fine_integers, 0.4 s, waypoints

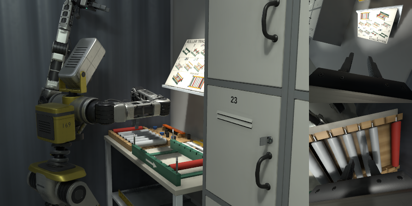R 466 -15 98, 9 20 -98, 42 88 22, 39. L 312 43 757, 40 -87 -28, 88 45 -13, 41. Camera -980 -1346 551, 76 62 -16, 63 -78 -1
46602,-1516,9832,6789,30068,3400,3850,31202,4318,75727,9367,17142,-8654,4067

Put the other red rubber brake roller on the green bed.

53656,12907,8445,6597,29757,4387,3850,31203,4306,75728,9373,17136,-8663,4067
